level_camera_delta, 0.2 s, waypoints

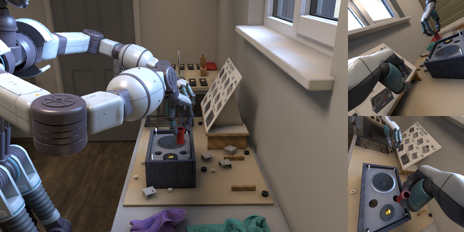R 8 509 1169, 1 100 -1, 62 0 79, 28, tips 22 32 153, 34 78 155, 8 82 154. L 48 553 1538, 30 88 -36, -57 47 68, 23, tips 22 -37 153, 33 -80 155, 9 -80 155. Base. Camera 1588, -1 37 93, 100 3 0

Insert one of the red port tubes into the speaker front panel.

R443510509501483501485t502528491i498486496m500486495 L501499500500500500501t500500500i500500500m500500500 B500500500
